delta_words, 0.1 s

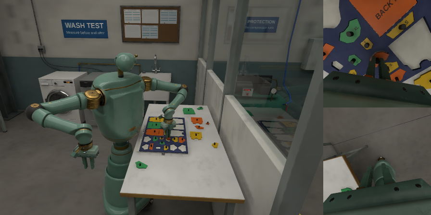R -379 703 854, 0 100 0, -100 0 10, 26. L 57 792 1322, 0 100 0, 86 0 51, 11. Base. Camera 827, 0 39 92, 100 -1 0

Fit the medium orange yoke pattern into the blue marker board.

R right 0 L down 7 away 1 tipaway 0 close 11 B500500500
